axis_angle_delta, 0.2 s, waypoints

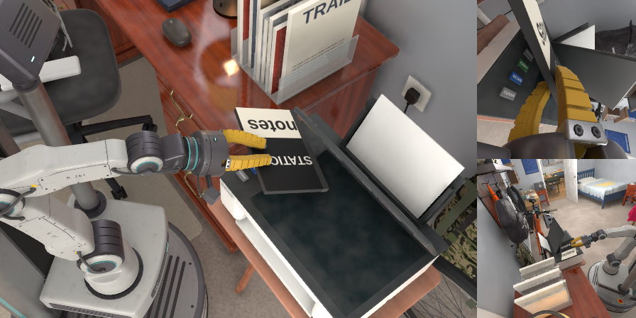R 413 153 139, 85 37 -36, 34 14 93, 18. Camera 451 -405 998, -8 53 -84, 99 16 0

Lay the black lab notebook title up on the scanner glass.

position: 2.1 -5.5 -0.6; rotation: 0.10 -0.34 -0.94 9.4; gripper: 0.3
